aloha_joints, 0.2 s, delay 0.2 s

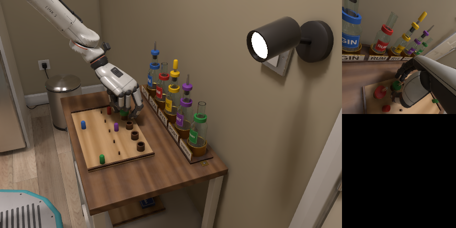R joints -9 23 119 -77 38 101, 618 -11 45, -1 -2 -100, 70 -71 1, 47, tips 21 32 176, 34 101 178, 9 101 178, -14 57 94, -30 55 84. Torso joints 464. Base. Camera 364 -945 690, 36 75 -56, 91 -40 5
[-0.159, 0.396, 2.084, -1.336, 0.668, 1.757, 0.35, 0.021, 0.032, 0.176, 0.034, 0.101, 0.178, 0.009, 0.101, 0.178, -0.014, 0.057, 0.094, -0.030, 0.055, 0.084, 0.464, 0.000, 0.000, 0.000]

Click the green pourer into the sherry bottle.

[-0.160, 0.396, 2.086, -1.342, 0.667, 1.764, 0.30, 0.021, 0.036, 0.176, 0.034, 0.096, 0.178, 0.009, 0.097, 0.178, -0.014, 0.057, 0.094, -0.030, 0.055, 0.084, 0.464, 0.000, 0.000, 0.000]
